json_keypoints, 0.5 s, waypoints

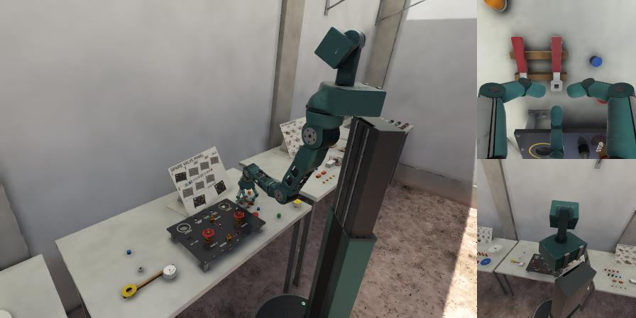R 309 -395 53, 0 0 -100, -25 97 0, 35, tips 0 -26 137, 22 13 137, -22 13 137. Base. Camera 395 870 899, -2 -91 -42, -100 1 4
{"arm": {"points": [309.3, -395.3, 173.4, 315.9, -421.7, 53.4, 302.0, -368.7, 53.5], "thumb": [0.0, -26.0, 136.8], "index": [22.2, 12.8, 136.6], "middle": [-22.0, 12.7, 136.5]}, "base": [0.0, 0.0, 0.000]}

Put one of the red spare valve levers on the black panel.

{"arm": {"points": [309.2, -394.0, 133.7, 315.8, -420.6, 13.6, 301.9, -367.3, 13.7], "thumb": [0.0, -25.8, 136.7], "index": [22.2, 13.1, 137.0], "middle": [-22.2, 13.1, 137.0]}}
